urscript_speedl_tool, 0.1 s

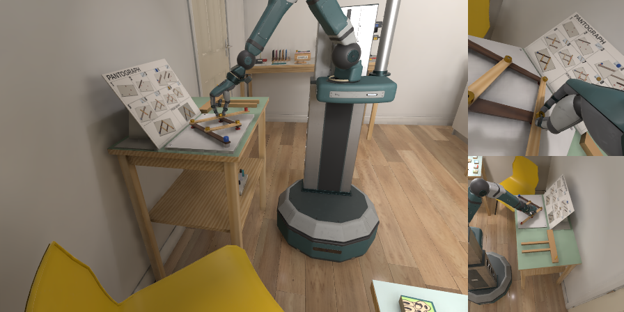R -80 320 1042, -6 100 -1, -99 -6 -16, 4, tips 14 33 125, 16 60 126, 6 44 70. Base. Camera 1174, -3 46 89, 100 7 0

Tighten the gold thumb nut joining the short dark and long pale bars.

speedl(in_tool([0.000, 0.000, 0.000, 0.00, 0.00, 0.00]), a=5)
rq_move(229)
set_thumb([0.001, -0.020, 0.001])
set_index([-0.003, 0.016, 0.000])
set_middle([0.000, 0.000, 0.000])
set_base([0.000, 0.000, 0.00])
